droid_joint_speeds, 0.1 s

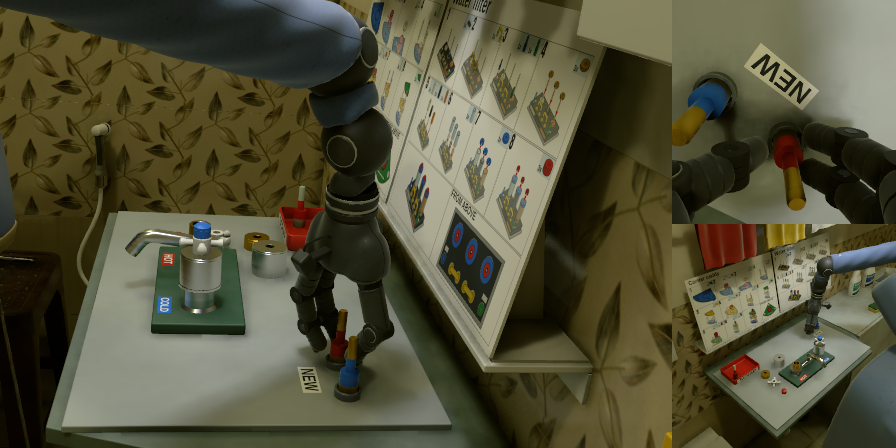R joints 120 38 -120 109 -63 21 19, 749 -167 46, 2 16 -99, -79 61 9, 24, tips 0 -24 177, 15 23 178, -15 23 178. Torso joints 506. Camera 816 -1072 510, -9 94 -33, 99 13 10

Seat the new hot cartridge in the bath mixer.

[0.00, 0.01, -0.02, 0.02, 0.02, -0.02, 0.01, 0.89, 0.000, 0.032, -0.020, 0.000, -0.004, -0.010, 0.000, -0.014, -0.010, 0.001]
